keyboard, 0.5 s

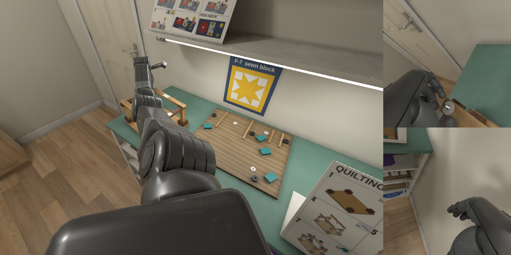R 355 417 -398, -26 97 -1, 97 26 2, 96, tips 15 -12 123, 21 106 124, 4 106 125, -13 107 122, -28 104 102. L -236 474 831, 4 100 6, 29 5 -96, 20, tips 17 -22 107, 17 -70 107, 6 -44 73, -10 -40 62, -21 -38 57. Base. Head 79 44. Camera 621, 0 69 72, 100 0 0

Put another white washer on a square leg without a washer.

L> d55 r29 s19 i4 e2 j1 x1 thumb 0 -1 -1 middle 0 0 1 ring 0 0 4 little 0 0 1
